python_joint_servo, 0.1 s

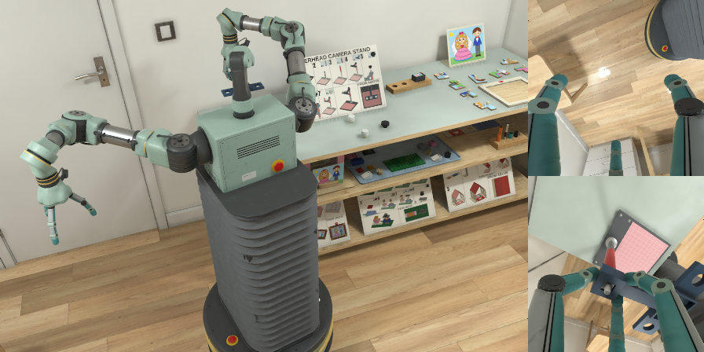R joints 118 28 -106 73 -105 119 12, 559 -195 311, -4 0 -100, -98 17 4, 34, tips 0 -35 146, 16 11 146, -16 12 146. L joints 102 42 65 113 30 127 66, 49 608 252, 0 0 -100, 0 -100 0, 142, tips 0 82 147, 71 -41 147, -71 -41 147. Torso joints 256. Base. Camera -1269 529 1216, 74 -33 -59, -45 -89 -7
right.servo_j([2.057, 0.491, -1.844, 1.272, -1.840, 2.084, 0.211])
right.gripper.move(0.034)
right.move_thumb(0.000, -0.035, 0.146)
right.move_index(0.016, 0.011, 0.146)
right.move_middle(-0.016, 0.012, 0.146)
left.servo_j([1.779, 0.731, 1.136, 1.973, 0.517, 2.223, 1.156])
left.gripper.move(0.142)
left.move_thumb(0.000, 0.082, 0.147)
left.move_index(0.071, -0.041, 0.147)
left.move_middle(-0.071, -0.041, 0.147)
torso.move(0.256)
base.move(0.000, 0.000, 0.000)

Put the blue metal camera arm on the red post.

right.servo_j([2.056, 0.488, -1.844, 1.268, -1.840, 2.087, 0.214])
right.gripper.move(0.021)
right.move_thumb(0.000, -0.036, 0.146)
right.move_index(0.017, 0.011, 0.146)
right.move_middle(-0.017, 0.012, 0.146)
